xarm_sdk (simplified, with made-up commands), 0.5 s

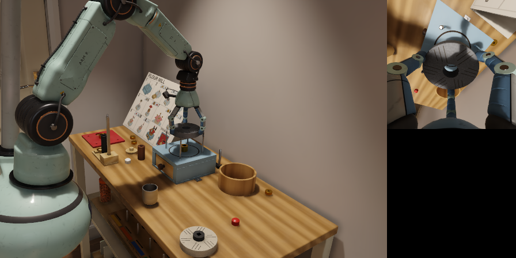R 480 59 176, 0 0 -100, 100 0 0, 102, tips 0 -60 147, 51 28 147, -52 29 147. Base. Camera -203 -941 641, 54 76 -36, 82 -57 5
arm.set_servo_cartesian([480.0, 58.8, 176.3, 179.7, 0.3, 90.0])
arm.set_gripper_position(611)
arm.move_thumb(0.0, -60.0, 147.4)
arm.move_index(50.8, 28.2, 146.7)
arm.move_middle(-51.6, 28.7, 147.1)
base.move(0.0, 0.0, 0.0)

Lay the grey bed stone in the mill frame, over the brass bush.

arm.set_servo_cartesian([477.8, 65.5, 143.9, 180.1, -0.1, 90.6])
arm.set_gripper_position(521)
arm.move_thumb(0.0, -38.0, 146.1)
arm.move_index(15.8, 12.2, 140.8)
arm.move_middle(-16.7, 12.7, 141.1)
base.move(-0.1, 0.1, 0.0)
